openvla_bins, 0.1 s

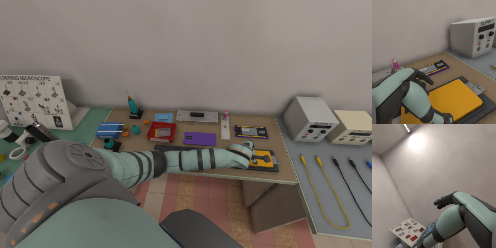R 497 390 290, 55 -70 46, 74 15 -65, 81, tips 13 -10 103, 18 89 104, 3 90 105. L 301 133 663, 58 58 57, -13 76 -64, 46, tips 13 0 103, 13 -80 103, 5 -36 61. Base. Head 37 45. Camera 658, -5 -65 -76

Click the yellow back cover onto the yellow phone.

128 128 128 128 128 128 255 128 128 128 128 128 128 128 128 128 119 123 117 131 127 127 148 128 129 128 128 128 128 128 128 128 128 128 128 128 128
